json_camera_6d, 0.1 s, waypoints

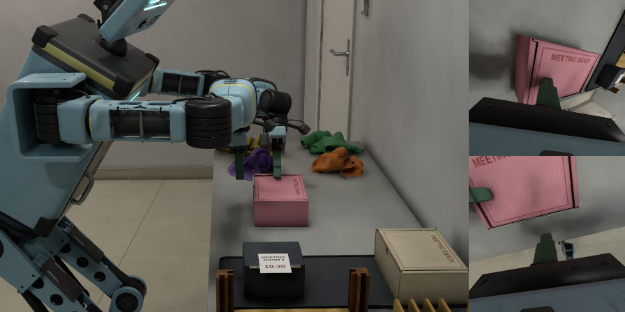R 14 48 1672, 5 95 29, -2 30 -96, 0. L 118 49 1772, 1 97 -26, -2 -26 -97, 0. Base. Camera 662, 0 -95 -30
{"right": {"position": [0.014, 0.048, 1.672], "rotation": [0.998, -0.042, -0.037, -0.023, 0.295, -0.955], "gripper": 0.000}, "left": {"position": [0.118, 0.049, 1.772], "rotation": [1.000, -0.015, -0.021, -0.024, -0.256, -0.966], "gripper": 0.000}, "base": [0.000, 0.000, 0.000]}

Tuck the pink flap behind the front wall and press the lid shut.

{"right": {"position": [0.018, 0.049, 1.655], "rotation": [0.999, -0.043, -0.030, -0.016, 0.299, -0.954], "gripper": 0.040}, "left": {"position": [0.119, 0.042, 1.771], "rotation": [1.000, -0.014, -0.015, -0.018, -0.246, -0.969], "gripper": 0.000}, "base": [0.000, 0.000, -0.001]}
